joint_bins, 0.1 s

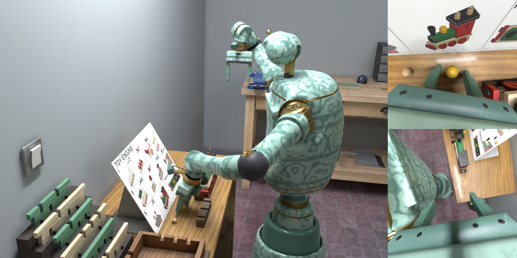R joints 150 58 -90 129 -70 103 -36, 270 -158 423, 4 33 -94, 99 -13 0, 80. L joints 78 59 -95 111 -137 69 16, 480 262 18, 27 -13 -96, -40 -91 1, 52. Torso joints 314. Base. Camera 353 1619 843, 6 -93 -35, -100 -7 1

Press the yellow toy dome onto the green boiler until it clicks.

128 128 128 128 128 128 128 185 128 128 128 128 128 128 128 121 128 128 128 128
